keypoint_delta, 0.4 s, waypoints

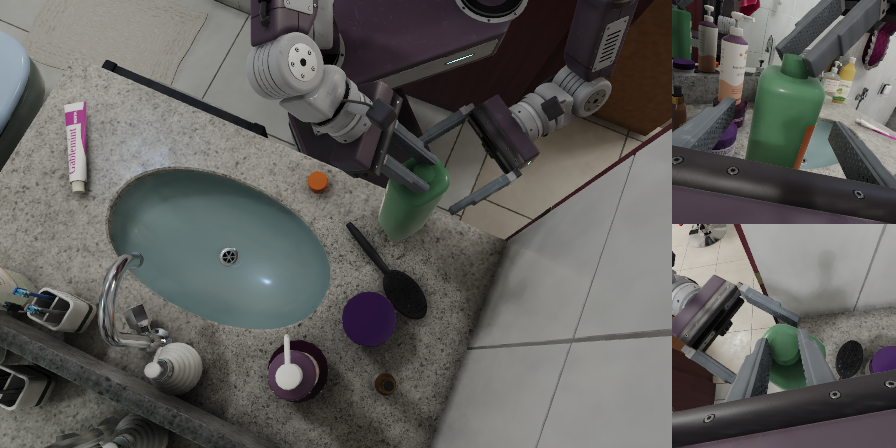R 123 716 255, 68 70 -21, -30 0 -95, 30. L 156 781 272, -86 11 -51, -51 0 86, 104. Camera 1005, 0 97 24, 100 0 0

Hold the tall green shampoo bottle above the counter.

R498498500498499489505499512 L467504481500501499500501500
